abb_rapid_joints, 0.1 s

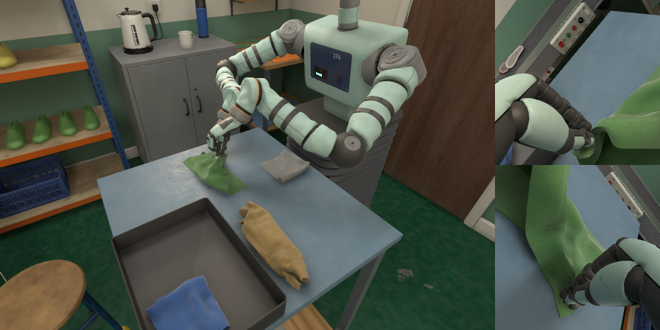R joints 61 43 -61 110 59 -96 101, 521 -89 13, 0 0 -100, 100 7 0, 0, tips 11 40 105, 17 39 104, 4 38 105. L joints 66 30 -44 101 63 -111 94, 572 45 109, 7 -1 -100, -99 7 -7, 0, tips 10 -32 105, 14 -45 106, 3 -42 105. Torso joints 202. Base. Camera 858 672 576, -41 -68 -60, -85 52 -1
T_ROB_R: MoveAbsJ [61.1,42.6,-60.6,109.5,58.7,-96.4,100.7], vmax, fine, tool0;
T_ROB_R: g_MoveTo 0.0;
T_ROB_R: Set_thumb [10.8,39.6,104.5];
T_ROB_R: Set_index [17.0,39.2,104.5];
T_ROB_R: Set_middle [4.2,37.6,105.0];
T_ROB_L: MoveAbsJ [65.7,29.7,-44.2,101.4,63.4,-111.4,94.4], vmax, fine, tool0;
T_ROB_L: g_MoveTo 0.0;
T_ROB_L: Set_thumb [10.5,-31.9,105.3];
T_ROB_L: Set_index [14.0,-44.5,105.9];
T_ROB_L: Set_middle [3.1,-42.0,104.8];
Set_torso [201.5];
Set_base [0.0,0.0,0.0];

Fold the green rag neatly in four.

T_ROB_R: MoveAbsJ [61.5,42.8,-60.3,110.0,59.4,-97.0,100.9], vmax, fine, tool0;
T_ROB_R: g_MoveTo 0.2;
T_ROB_R: Set_thumb [13.8,56.1,97.9];
T_ROB_R: Set_index [16.3,28.4,99.6];
T_ROB_R: Set_middle [4.2,32.5,102.4];
T_ROB_L: Set_thumb [14.6,-52.4,97.6];
T_ROB_L: Set_index [16.4,-30.4,100.3];
T_ROB_L: Set_middle [3.7,-37.1,102.1];
Set_base [-0.1,0.0,0.0];
